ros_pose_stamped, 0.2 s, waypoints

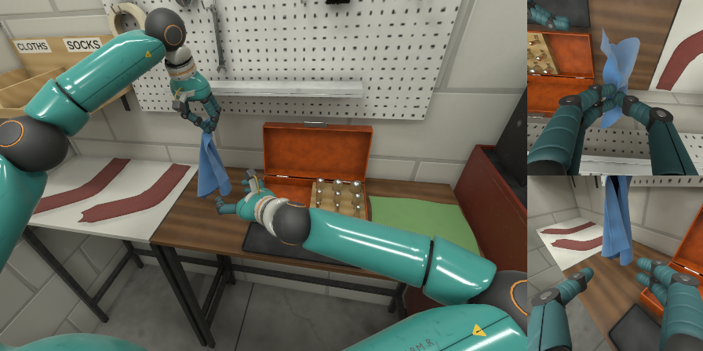R 519 -94 164, 66 67 -34, 71 -70 0, 60, tips 0 -39 146, 12 38 147, -12 38 147. L 626 -11 293, 26 -4 -96, 5 100 -3, 0, tips 0 6 143, 12 -6 145, -12 -5 145. Base. Camera 45 -280 596, 78 18 -61, 17 -98 -7
right_pose: {position: {x: 0.5191, y: -0.0940, z: 0.1642}, orientation: {x: -0.755, y: -0.317, z: -0.528, w: 0.223}}
right_gripper: {position: 0.0596}
right_thumb: {thumb_x: 0.0000, thumb_y: -0.0391, thumb_z: 0.1457}
right_index: {index_x: 0.0115, index_y: 0.0375, index_z: 0.1468}
right_middle: {middle_x: -0.0115, middle_y: 0.0377, middle_z: 0.1467}
left_pose: {position: {x: 0.6258, y: -0.0110, z: 0.2930}, orientation: {x: 0.025, y: 0.991, z: -0.018, w: 0.132}}
left_gripper: {position: 0.0000}
left_thumb: {thumb_x: 0.0000, thumb_y: 0.0059, thumb_z: 0.1429}
left_index: {index_x: 0.0115, index_y: -0.0065, index_z: 0.1453}
left_middle: {middle_x: -0.0115, middle_y: -0.0054, middle_z: 0.1450}
base: {forward: 0.0000, left: 0.0000, turn_left: 0.000}

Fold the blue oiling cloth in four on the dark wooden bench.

right_pose: {position: {x: 0.5210, y: -0.0927, z: 0.1652}, orientation: {x: -0.755, y: -0.317, z: -0.528, w: 0.223}}
right_gripper: {position: 0.0586}
right_thumb: {thumb_x: 0.0000, thumb_y: -0.0381, thumb_z: 0.1456}
right_index: {index_x: 0.0115, index_y: 0.0366, index_z: 0.1468}
right_middle: {middle_x: -0.0115, middle_y: 0.0367, middle_z: 0.1468}
left_pose: {position: {x: 0.6255, y: -0.0109, z: 0.2932}, orientation: {x: 0.025, y: 0.991, z: -0.018, w: 0.132}}
left_thumb: {thumb_x: 0.0000, thumb_y: -0.0063, thumb_z: 0.1364}
left_index: {index_x: 0.0115, index_y: 0.0044, index_z: 0.1406}
left_middle: {middle_x: -0.0115, middle_y: 0.0053, middle_z: 0.1399}
base: {forward: 0.0001, left: 0.0000, turn_left: 0.000}
